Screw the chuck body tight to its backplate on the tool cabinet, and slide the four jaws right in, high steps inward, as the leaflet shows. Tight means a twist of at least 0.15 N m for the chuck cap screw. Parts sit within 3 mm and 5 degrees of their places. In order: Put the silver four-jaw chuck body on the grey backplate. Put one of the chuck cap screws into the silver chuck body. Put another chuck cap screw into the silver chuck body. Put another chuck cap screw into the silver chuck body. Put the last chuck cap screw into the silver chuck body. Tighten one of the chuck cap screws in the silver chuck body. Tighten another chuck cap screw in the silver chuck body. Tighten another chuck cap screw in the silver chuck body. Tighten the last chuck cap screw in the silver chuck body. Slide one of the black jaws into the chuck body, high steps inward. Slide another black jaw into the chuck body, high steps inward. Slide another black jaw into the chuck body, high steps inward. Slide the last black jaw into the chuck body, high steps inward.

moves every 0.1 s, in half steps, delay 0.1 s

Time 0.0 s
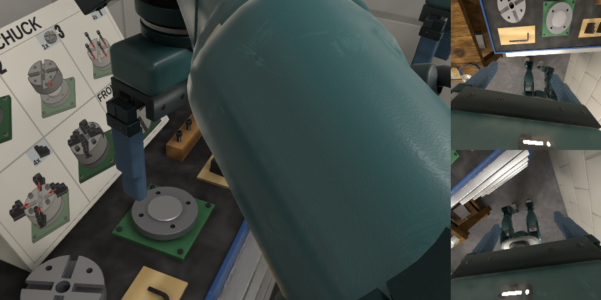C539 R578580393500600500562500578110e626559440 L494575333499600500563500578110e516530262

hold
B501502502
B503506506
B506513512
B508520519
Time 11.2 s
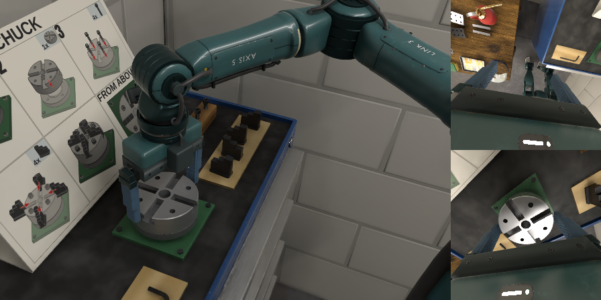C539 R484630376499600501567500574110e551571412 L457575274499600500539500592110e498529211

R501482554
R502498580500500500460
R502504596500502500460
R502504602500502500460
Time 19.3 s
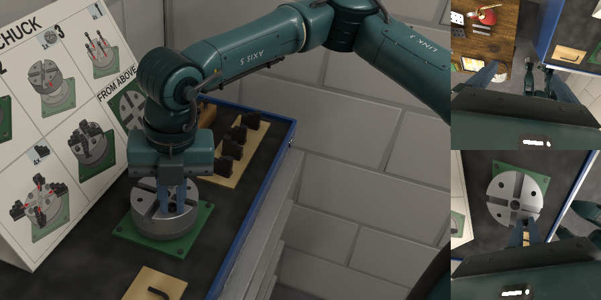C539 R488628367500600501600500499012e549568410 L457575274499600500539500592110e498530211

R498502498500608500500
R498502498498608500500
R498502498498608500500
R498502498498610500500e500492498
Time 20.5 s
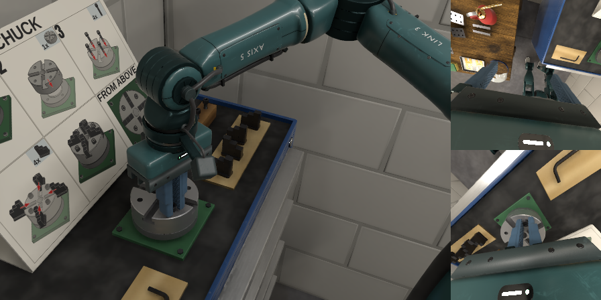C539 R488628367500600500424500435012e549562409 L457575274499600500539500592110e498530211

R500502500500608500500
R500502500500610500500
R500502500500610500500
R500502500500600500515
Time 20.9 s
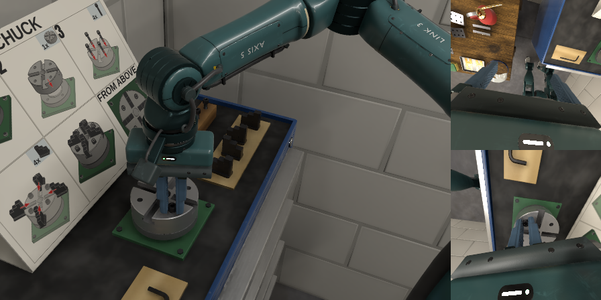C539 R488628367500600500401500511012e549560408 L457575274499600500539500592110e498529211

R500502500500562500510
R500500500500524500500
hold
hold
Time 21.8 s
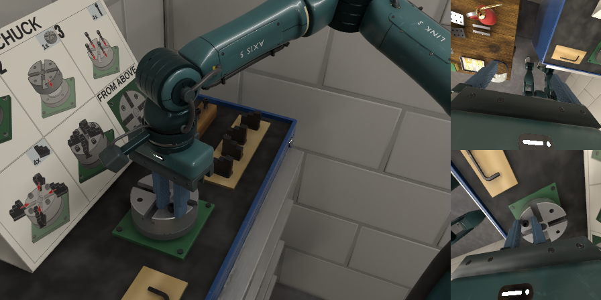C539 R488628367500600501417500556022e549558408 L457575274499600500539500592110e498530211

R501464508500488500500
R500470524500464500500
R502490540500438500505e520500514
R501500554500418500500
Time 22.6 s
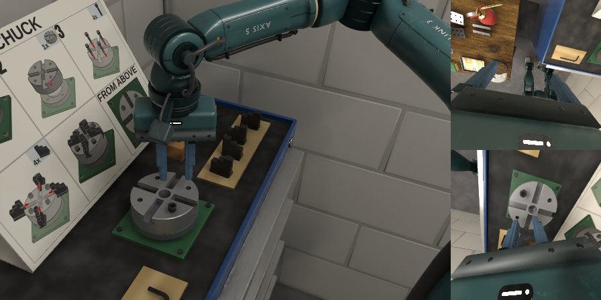C539 R489623382500600500402500479027e556560413 L457575274499600500539500592110e498530211

R502502564502398502500
R501502566502396500500e519510512
R501502566500398500500e517508510
R502502564500398500500e519508510
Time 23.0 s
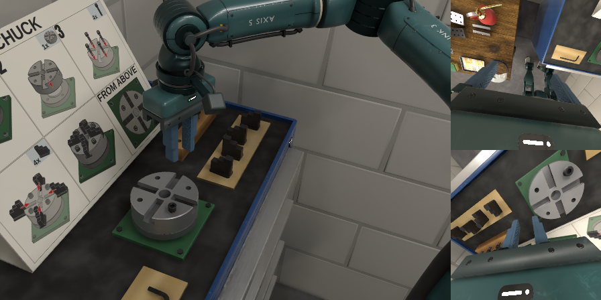C539 R489624396500600500443500418027e561564417 L457575274499600500539500592110e498530211

R502500564502398502500
R501500566502396502500
R501502566500398500500
R500502564500398500500
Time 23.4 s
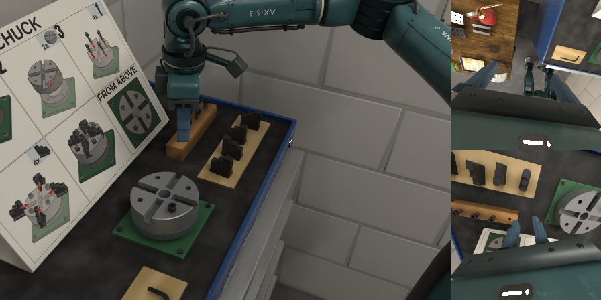C539 R490624410500600500515500401027e565566419 L457575274499600500539500592110e498530211

R500502564502400502500
R502510560502410502500
R501518554500428500500
R500524542500456500500
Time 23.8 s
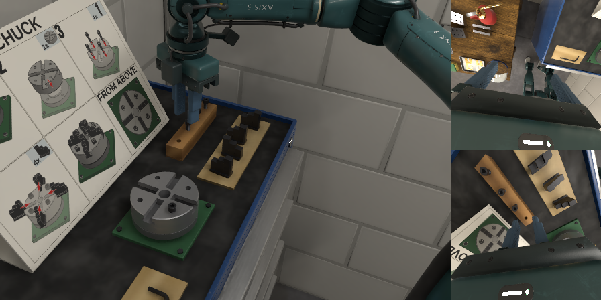C539 R490625423500600500576500435027e566569420 L457575274499600500539500592110e498530211

R501528526502480500500
R501518512
hold
R500500500
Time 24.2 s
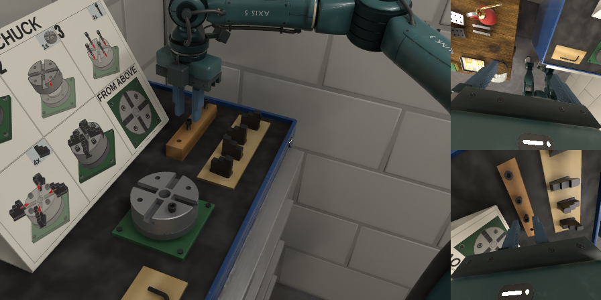C539 R491630430500600500588500453027e565572420 L457575274499600500539500592110e498530211

hold
R500502500
R500508500
R502514498e500496500
R502516498e500496500
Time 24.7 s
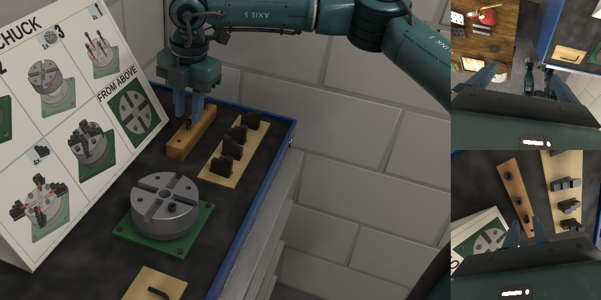C539 R491631430500600501588500452027e565572420 L457575274499600500539500592110e498530211

R500514500e500502500
R500510500e498504500
R500504500e498502500
Re498500500
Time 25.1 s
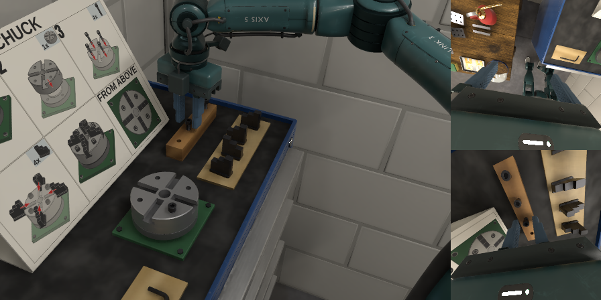C539 R491633430500600501588500452027e565572420 L457575274499600500539500592110e498530211

R500500500500500500473
hold
hold
hold
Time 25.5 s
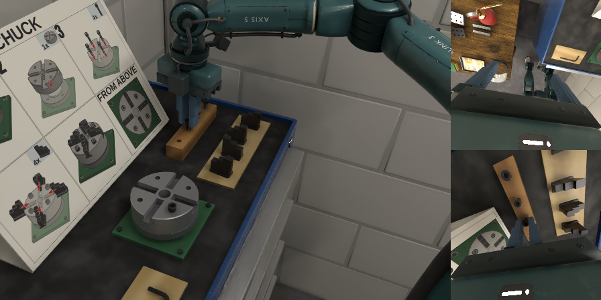C539 R491633430500600501588500452013e565572420 L457575274499600500539500592110e498530211

hold
hold
R500474500
R500446498
R499424494500494500500
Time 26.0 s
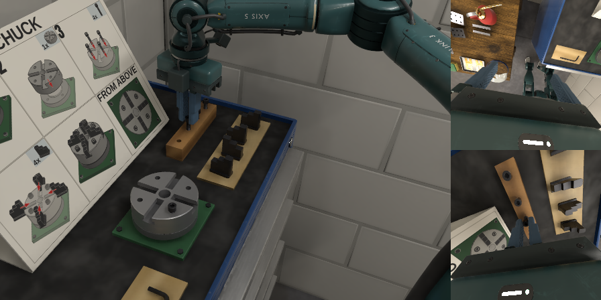C539 R491630430500600501588500452012e565571420 L457575274499600500539500592110e498530211

R496422484500482500500
R490442461500456500500
R484470437500432500500
R480488422500414500500
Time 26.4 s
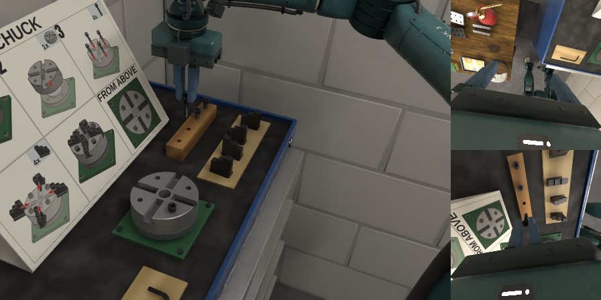C539 R489616424500600501596501474012e565566419 L457575274499600500539500592110e498530211

R479496414500404500500
R479500412500402500500
R477502412500402500500e466494481
R477502412500400500500
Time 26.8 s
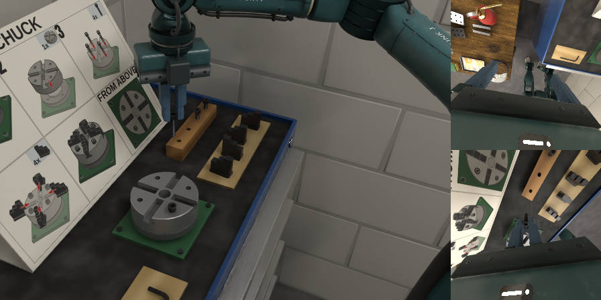C539 R484615405499600500590500543012e560565416 L457575274499600500539500592110e498530211

R477500412500400500500
R477500412500402500500
R477500414500404500500
R480500418500408500500
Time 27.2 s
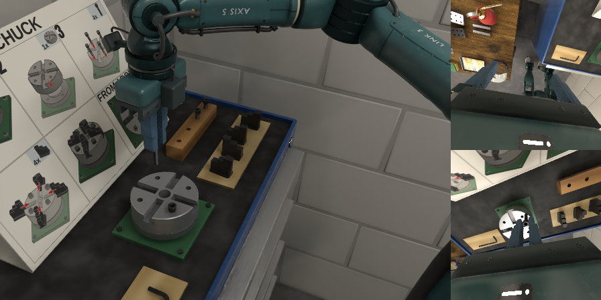C539 R479615386500600500538500592012e552565411 L457575274499600500539500592110e498530211

R483502427500420500500
R487506447500440500500
R491512469500462500500e484500485
R497510486
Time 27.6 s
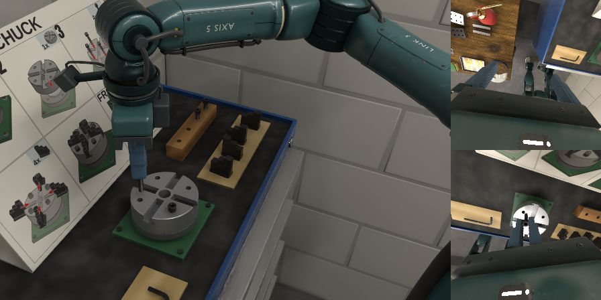C539 R476616373500600500486500599012e544566406 L457575274499600500539500592110e498530211

R500504496500496500500
hold
hold
R500502500
R500506500
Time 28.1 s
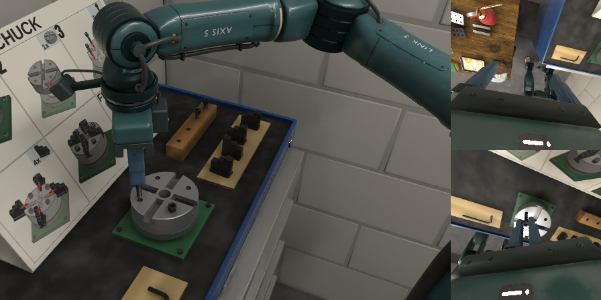C539 R475617372500600500482500598012e543565405 L457575274499600500539500592110e498530211

R500508502500498500500
R500510502
R500512500
R500514500
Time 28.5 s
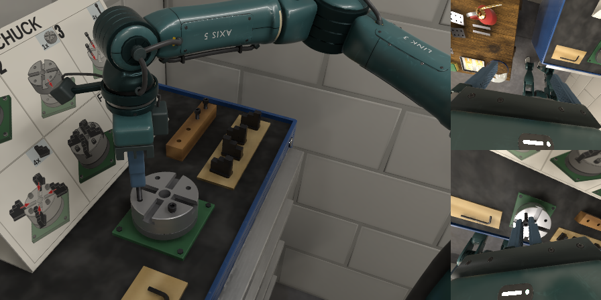C539 R475619372500600500481500598012e543566405 L457575274499600500539500592110e498530211

hold
R500502500
hold
hold
R500510500
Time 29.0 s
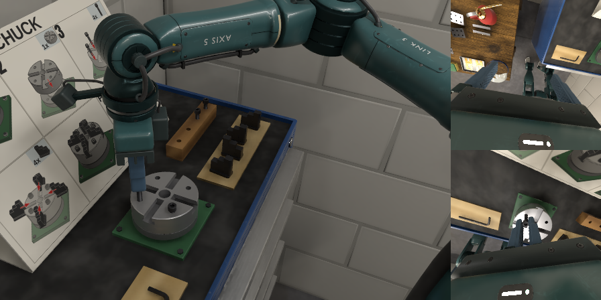C539 R475621372500600500481500598012e543567405 L457575274499600500539500592110e498530211

R500520500
R500524500500502500500
R500524500
R500522500
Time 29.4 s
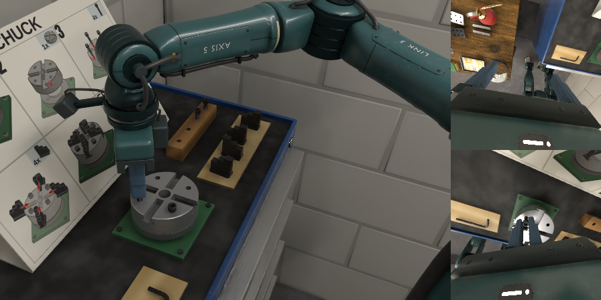C539 R475624372500600500482500598012e543569405 L457575274499600500539500592110e498530211

R500518500500508500500
R500510500500544500500
R500504500500584500500
R500500498500604500500
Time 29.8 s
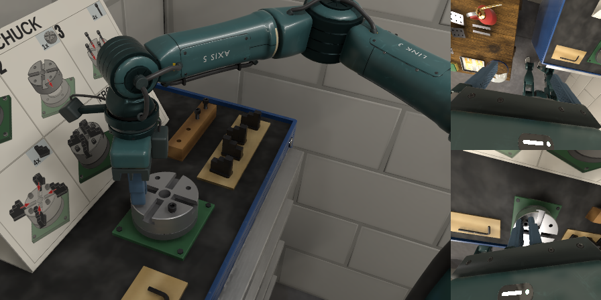C539 R475628372500600500504500600012e542570405 L457575274499600500539500592110e498530211

R500500498500608500500
R500500498500610500500e500490498
R500500498500608500500
R500502498500608500500
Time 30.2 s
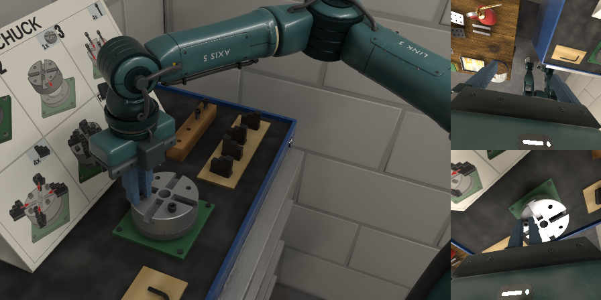C539 R475628372500600501575500566012e542569405 L457575274499600500539500592110e498530212

R498502498498608500500
R498502498498610500500
R498502498500610500500e502486498
R498502498500608500500
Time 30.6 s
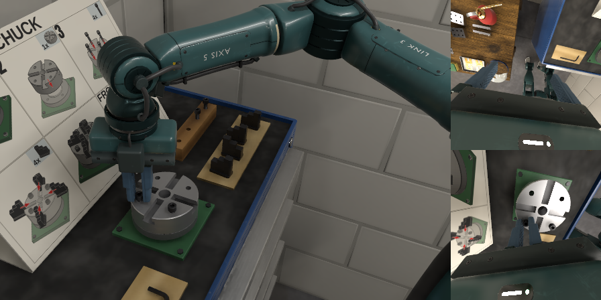C539 R475628372500600500600500492012e542568405 L457575274499600500539500592110e498530211

R498502498500608500500
R498502498498610500500
R498502498498608500500
R498502498500608500500
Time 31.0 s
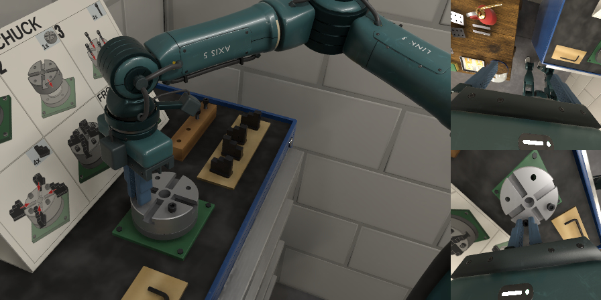C539 R475628372500600500563500422012e543566405 L457575274499600500539500592110e498530211

R498502498500608500500
R498502500500608500500
R498502500500610500500e500486496
R498502500500610500500
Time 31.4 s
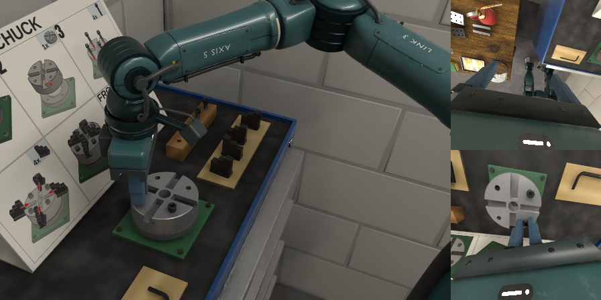C539 R475628372500600500488500401012e543565404 L457575274499600500539500592110e498530211

R498502500500608500500
R498502500500610500500
R498502500500608500500
R498502500500608500500
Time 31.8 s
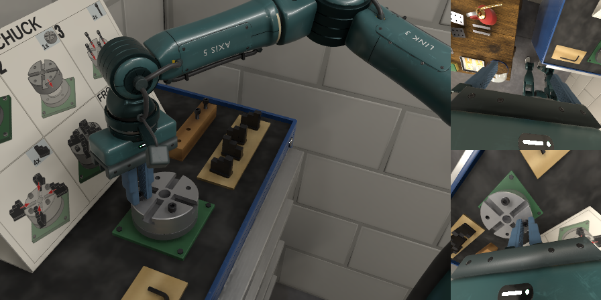C539 R475628372500600500420500440012e543562404 L457575274499600500539500592110e498530211

R498502500500608500500
R498502500500610500500e502484496
R500502500498610500500
R500502500498610500500
